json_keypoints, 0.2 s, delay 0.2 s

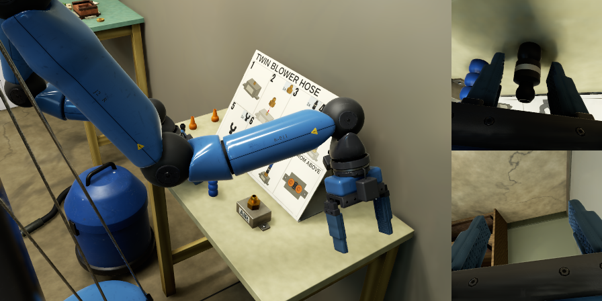R 569 -431 184, 4 -46 -89, 100 7 0, 94. L 410 71 27, 46 -19 -87, 37 93 0, 52. Camera 118 -890 779, 30 77 -56, 93 -37 -1
{"right": {"points": [564.7, -376.1, 290.8, 512.2, -435.5, 184.1, 625.9, -427.0, 184.4]}, "left": {"points": [354.1, 93.7, 130.8, 422.8, 104.7, 26.7, 396.5, 38.1, 26.9]}}

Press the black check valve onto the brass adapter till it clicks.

{"right": {"points": [565.1, -376.3, 290.7, 512.6, -435.7, 184.1, 626.3, -427.2, 184.3]}, "left": {"points": [354.3, 93.3, 129.9, 414.5, 82.7, 25.9, 405.6, 59.9, 26.0]}}
